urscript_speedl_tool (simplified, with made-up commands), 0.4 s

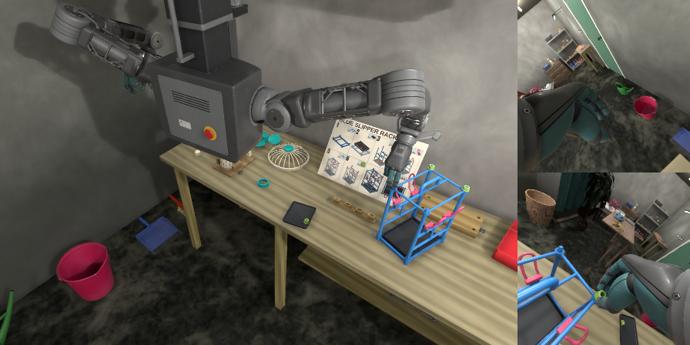R 448 778 888, 0 100 0, -62 0 -78, 11, tips 14 34 124, 24 59 125, 7 60 126, -10 43 56. L -544 625 1367, -1 100 0, 77 1 63, 26, tips 15 -26 124, 24 -68 126, 6 -67 125, -10 -40 66. Base. Camera 1078, -2 63 78, 100 3 0

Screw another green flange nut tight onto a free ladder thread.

right: speedl(in_tool([0.000, 0.000, 0.010, 0.00, 0.00, 0.07]), a=5)
right: rq_move(255)
right: set_thumb([0.000, 0.000, 0.000])
right: set_index([0.000, 0.000, 0.000])
right: set_middle([0.000, 0.000, 0.000])
right: set_ring([0.000, 0.000, 0.000])
left: speedl(in_tool([0.000, 0.000, 0.000, 0.00, 0.00, 0.00]), a=5)
left: rq_move(184)
left: set_thumb([0.000, 0.000, 0.000])
left: set_index([0.000, 0.000, 0.000])
left: set_middle([0.000, 0.000, 0.000])
left: set_ring([0.000, 0.000, 0.000])
set_base([0.000, 0.000, 0.000])
